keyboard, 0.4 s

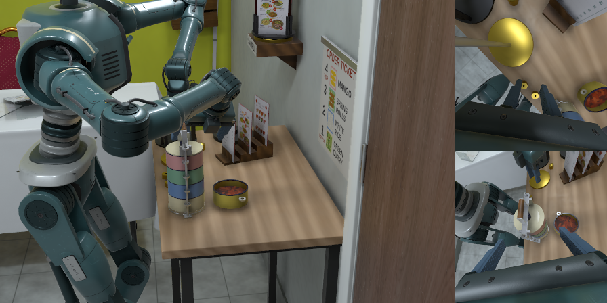R -76 572 1392, -32 78 54, 93 14 34, 110. L -142 697 1669, 0 100 0, 74 0 -68, 37. Base. Camera 812, 0 41 91, 100 1 0

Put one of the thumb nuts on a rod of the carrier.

R> d7 f44 s11 i15 q3 j5 L> a38 f53 s27 q13
